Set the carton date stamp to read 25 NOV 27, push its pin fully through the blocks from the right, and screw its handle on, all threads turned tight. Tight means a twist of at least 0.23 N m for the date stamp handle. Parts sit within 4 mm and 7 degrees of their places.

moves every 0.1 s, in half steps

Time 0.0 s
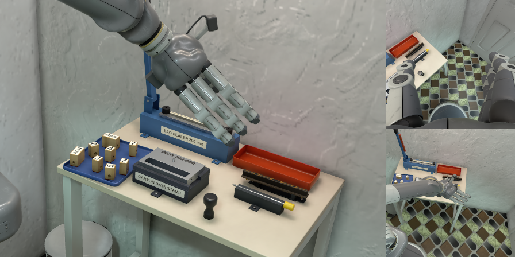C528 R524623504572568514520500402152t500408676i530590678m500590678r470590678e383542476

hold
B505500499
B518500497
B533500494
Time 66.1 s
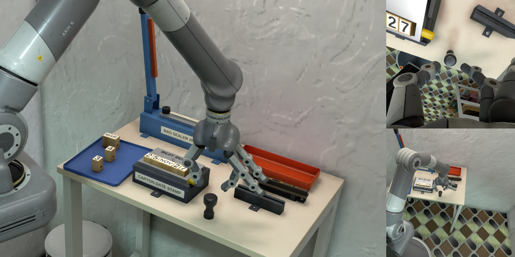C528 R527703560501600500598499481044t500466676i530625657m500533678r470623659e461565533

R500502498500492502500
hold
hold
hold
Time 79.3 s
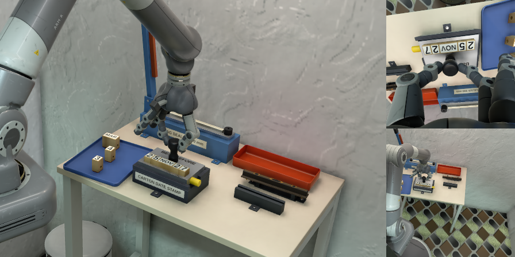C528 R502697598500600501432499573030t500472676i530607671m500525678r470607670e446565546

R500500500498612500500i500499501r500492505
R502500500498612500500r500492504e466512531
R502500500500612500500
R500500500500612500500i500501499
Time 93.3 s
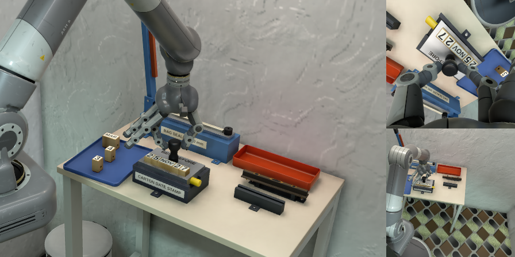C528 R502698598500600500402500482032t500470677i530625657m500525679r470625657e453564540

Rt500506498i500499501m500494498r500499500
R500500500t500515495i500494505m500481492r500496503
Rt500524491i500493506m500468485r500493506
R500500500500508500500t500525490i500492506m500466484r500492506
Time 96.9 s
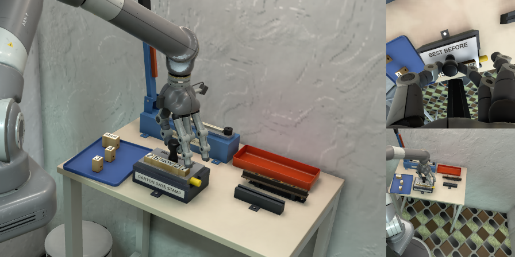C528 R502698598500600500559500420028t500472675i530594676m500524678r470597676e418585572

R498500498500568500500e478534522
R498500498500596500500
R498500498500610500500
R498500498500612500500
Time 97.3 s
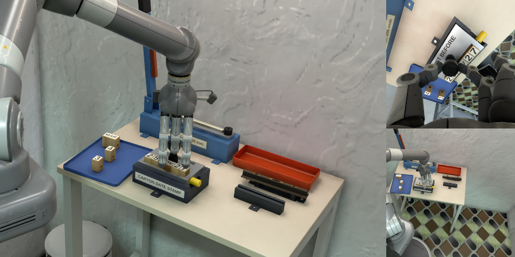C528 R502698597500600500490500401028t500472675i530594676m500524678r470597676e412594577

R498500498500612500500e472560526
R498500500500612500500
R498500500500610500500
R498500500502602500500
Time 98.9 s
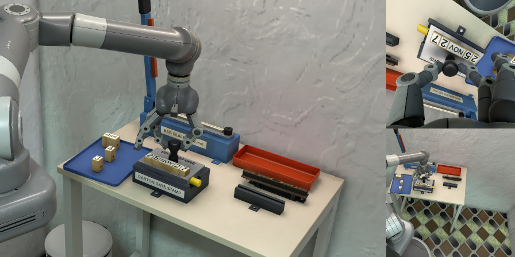C528 R502698598500600500401500516028t500472675i530594676m500524678r470597676e404621586

R500498500500546500500
R500500500500546500500e497550506
R500498500500534500500e499556506
R500498500500516500500
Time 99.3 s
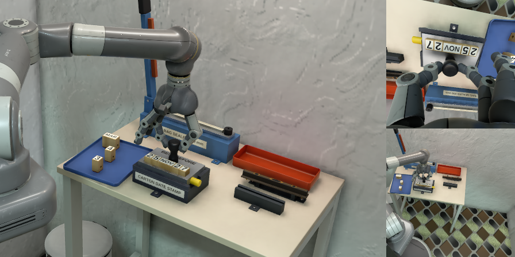C528 R502698598500600500410500544028t500472676i530594676m500524678r470597676e404630587

hold
R500500498500498500500
hold
hold
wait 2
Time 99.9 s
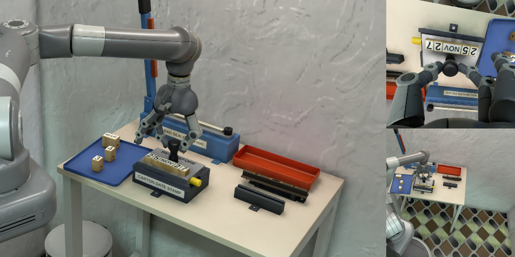C528 R502698598500600500410500544028t500472675i530594676m500524678r470597676e404631587

Rt500516495m500476491e498506500
Rt500504499m500494498e498516500
Rt500499500m500501500e500522502
R500500500500494500500t500498500m500502500
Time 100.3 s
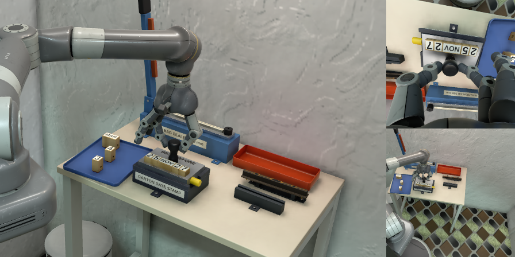C528 R502698598500600500410500543032t500471676i530594676m500526678r470597676e404634587

R500502500500466500500t500497500m500503500e502492500
R500500500500438500500t500496500m500503500
R500498500500424500500
R500498500500422500500i500506497m500502500r500505497
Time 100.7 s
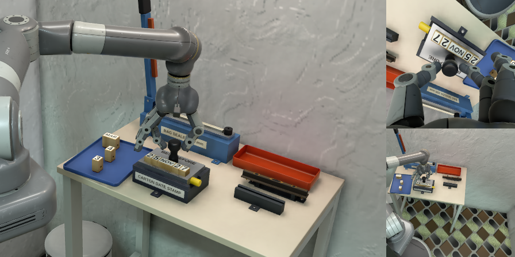C528 R502698598500600500400500497039t500467676i530594676m500529678r470597676e404628587

R500498498500426500500i500516491m500502500r500515491e499444492
R500498500500428500500t500504500i500530481m500497500r500527482
R500500500500436500500t500511500m500495500
R500500500500446500500
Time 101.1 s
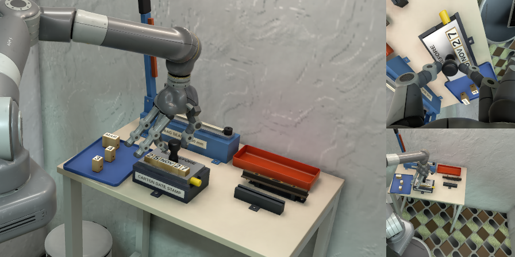C528 R502698598500600500415500448033t500471676i530623659m500527678r470622660e405617585

R500500500500468500500t500499500m500495500
R498500500t500503498i500501499m500493498r500502498
Rt500513495i500497502m500480493r500499501
R500500500500500498500t500523491i500493506m500469486r500495504
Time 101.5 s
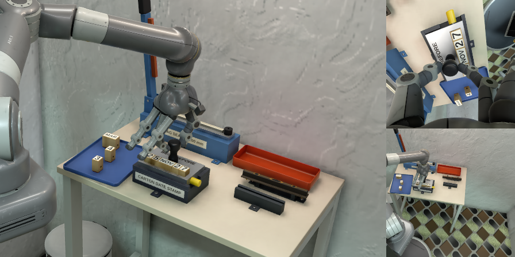C528 R502698597500600500420500440030t500472676i530622659m500525678r470621660e405615584

Rt500526490i500493506m500466484r500492506
R498498500500500500500i500492506m500465484r500491507
R500498500500504500500i500492506m500466485r500492506
R500498500500528500500i500492506r500492505
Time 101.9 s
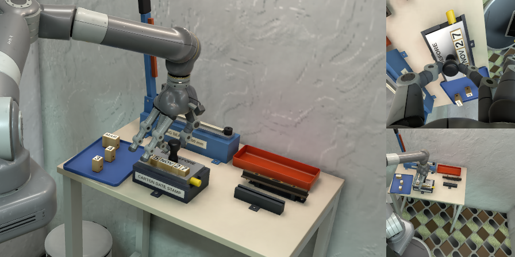C528 R502699598500600500418500443029t500473675i530613666m500525677r470611668e405615585

R498498500500552500500t500524491i500492505r500494504
R498498500500540500500i500492505r500495503
Ri500494504r500494504
R500498500500502500500i500493504r500495503
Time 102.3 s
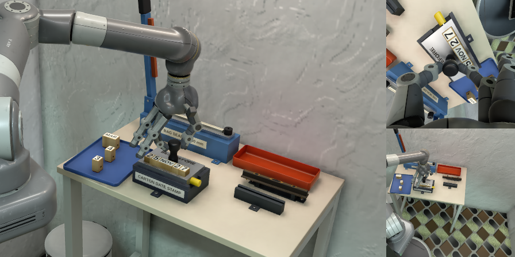C528 R502699598500600499407500463029t500473676i530605672m500525677r470604672e404619585

hold
R498498500502504500500i500498501r500499500
R498498500502526500500i500498501r500499500
R498498500500550500500
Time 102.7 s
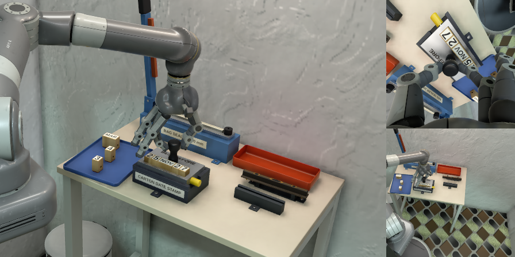C528 R502699597500600500403500477029t500473676i530600674m500525677r470601674e404620586

R498498500500540500500r500497501
R498498500500516500500i500498501r500496502
hold
Rr500496502
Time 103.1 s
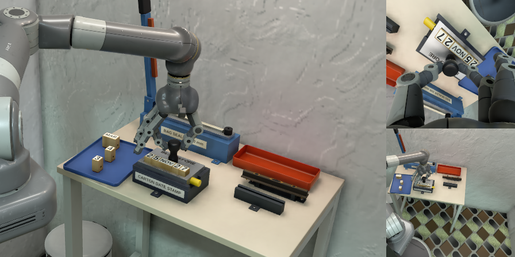C528 R502699598500600500400500490029t500473676i530599675m500525677r470598675e404623586

R498498500500502500500
R498498500500526500500e496518502
R498498502500550500500
R498498502500540500500
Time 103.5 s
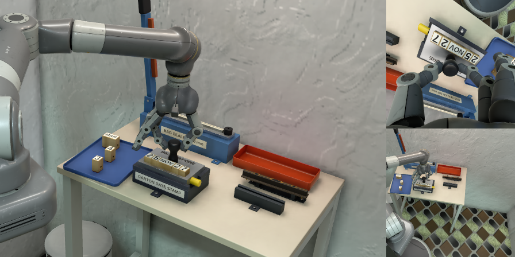C528 R502699598500600499401500514029t500473676i530598675m500525677r470595676e404627587

hold
R498498500
hold
R498498500500500500500t500520493m500472489
Rt500508498m500489497
Rt500499500m500501500
Rt500498500m500502500
R500500500500494500500t500497500m500503500
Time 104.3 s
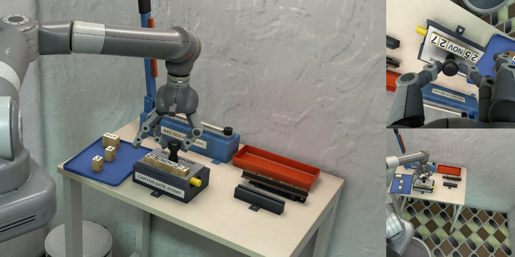C528 R502698598500600500401500517033t500470676i530598675m500526678r470595676e404628587

R500500500500458500500t500497500m500503500
R500500498500414500500
R500498498500394500500e505444492
R500498498500392500500i500510494m500501500r500511494
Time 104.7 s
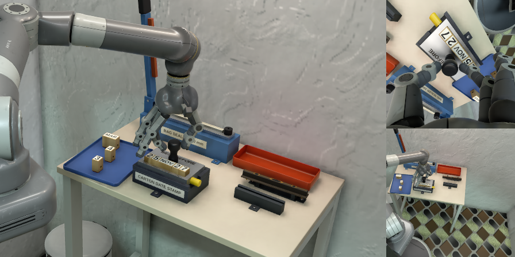C528 R502698598500600500407500463038t500468676i530598675m500529678r470595676e404619585

R500500500500394500500i500515491m500501500r500517491
R502500498500392500500i500520487m500502500r500519489
R502498498500392500500i500515489r500515490
R500498500500392500500i500511491m500501500r500512490e516446481
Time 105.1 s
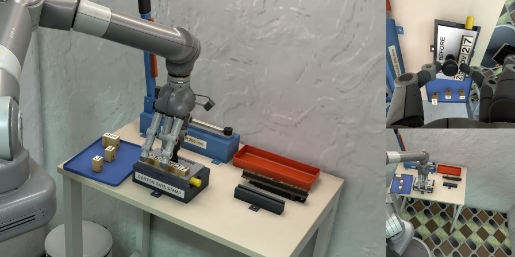C528 R502698597500600500465500406040t500467676i530618663m500531678r470615665e408605582

R500498500500392500500r500509492
R502500500500396500500t500504500i500506494m500497500r500507494
R502498500500414500500t500506500m500489500
R500498500500440500500
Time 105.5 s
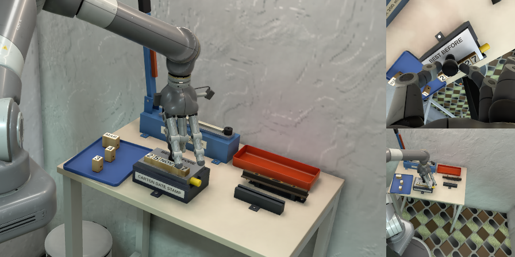C528 R502698597500600500540500408035t500469676i530620661m500528678r470623659e413594577

R498500500500468500500t500501500m500495500r500502498
R498500500500490500500t500509497i500504496m500490496r500499501
Rt500517494i500501499m500476490r500496504
Rt500526490i500497502m500465483r500493506
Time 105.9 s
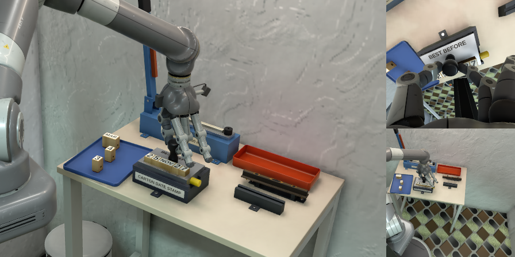C528 R502698597500600500553500415030t500472676i530618663m500525678r470623658e414591576

R500500500500504500500i500495504r500492507
R500500500500520500500i500495504m500465484r500492506e491516509
R500498498500540500500i500497502r500492506
R500498500500550500500i500498502r500493505
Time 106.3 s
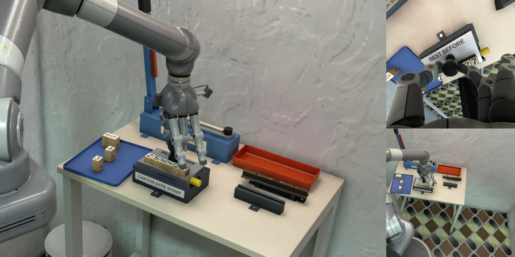C528 R502698598500600500539500408029t500473676i530611669m500524678r470611668e412594577

R500498500500552500500
R500498498500552500500i500498501
R500498498500552500500
R500498500500552500500r500501499
